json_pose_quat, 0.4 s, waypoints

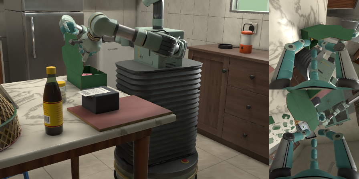R 484 -212 247, 23 95 -19, -47 28 83, 26, tips 0 -21 147, 18 10 147, -18 10 147. L 552 209 199, -2 -77 -64, 52 -56 65, 26, tips 0 21 147, 18 -10 147, -18 -10 147. Base. Camera 1073 1586 453, -48 -84 -27, -87 49 2
{"right": {"position": [0.484, -0.212, 0.247], "rotation": [0.244, -0.123, 0.763, 0.586], "gripper": 0.026, "thumb": [0.000, -0.021, 0.147], "index": [0.018, 0.010, 0.147], "middle": [-0.018, 0.010, 0.147]}, "left": {"position": [0.552, 0.209, 0.199], "rotation": [0.405, 0.874, 0.240, -0.124], "gripper": 0.026, "thumb": [0.000, 0.021, 0.147], "index": [0.018, -0.010, 0.147], "middle": [-0.018, -0.010, 0.147]}, "base": [0.000, 0.000, 0.000]}

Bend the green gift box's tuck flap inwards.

{"right": {"position": [0.536, -0.140, 0.265], "rotation": [0.244, -0.117, 0.765, 0.584], "index": [0.018, 0.011, 0.147], "middle": [-0.018, 0.011, 0.147]}, "left": {"position": [0.551, 0.210, 0.199], "middle": [-0.019, -0.010, 0.147]}}
